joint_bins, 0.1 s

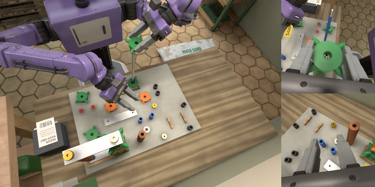R joints 130 26 70 89 95 51 10, 608 21 248, 57 50 -65, 65 -76 -1, 33. L joints 103 46 124 90 97 111 -65, 436 104 358, -5 -76 -64, -100 7 0, 52. Torso joints 536. Base. Camera 785 -66 786, -34 22 -91, 42 91 6

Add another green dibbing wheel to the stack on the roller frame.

123 124 122 129 121 117 140 91 128 127 128 128 128 128 128 114 128 128 128 128
